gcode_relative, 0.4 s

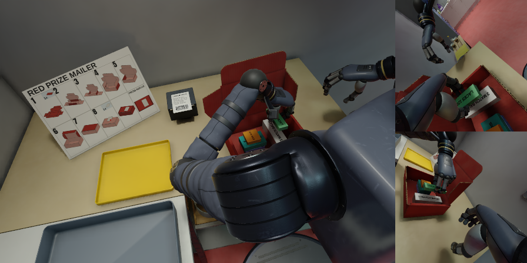R 429 -252 146, 18 18 -97, 70 66 25, 52, tips 14 14 125, 21 80 126, 4 81 125, -13 81 121, -27 83 110. L 440 -43 116, 17 0 -98, 4 100 0, 27, tips 15 -25 124, 23 -67 125, 6 -67 125, -10 -43 56, -22 -42 51. Base. Camera -65 307 739, 66 -9 -75, -28 -95 -13

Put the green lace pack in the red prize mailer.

T2 G91 G1 X0.0 Y0.1 Z-44.5 A0.0 B0.0 C0.0 S12.4
